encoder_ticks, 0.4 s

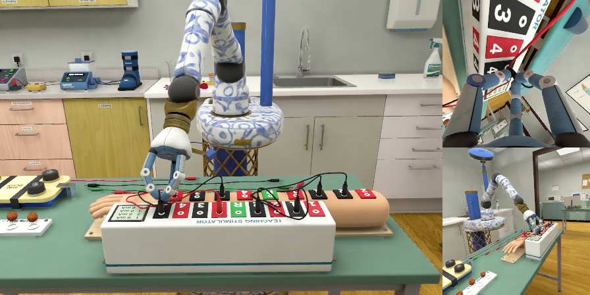R joints 13 44 0 93 3 1 -3, 715 -158 960, 65 -16 -74, 72 -18 67, 7, tips 0 -19 146, 7 2 143, -7 3 142. Torso joints 581. Base. Camera 1356 -24 1297, -94 -1 -34, -1 100 -2
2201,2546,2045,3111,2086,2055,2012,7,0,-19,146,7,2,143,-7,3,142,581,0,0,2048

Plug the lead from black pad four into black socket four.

2189,2586,2027,2974,2086,2289,2020,0,0,-19,146,-4,-1,136,5,-2,135,580,0,0,2048
